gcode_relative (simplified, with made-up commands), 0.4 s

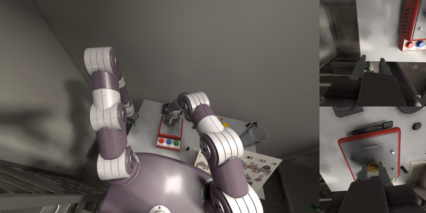R 454 56 153, 0 0 -100, 10 -99 0, 31. L 333 301 251, 0 0 -100, -16 -99 0, 39. Base. Camera 14 23 965, 57 16 -81, 28 -96 0

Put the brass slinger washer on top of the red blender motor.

T1 G91 G1 X0.8 Y-0.5 Z-9.7 A0.0 B0.0 C0.0 S0.0
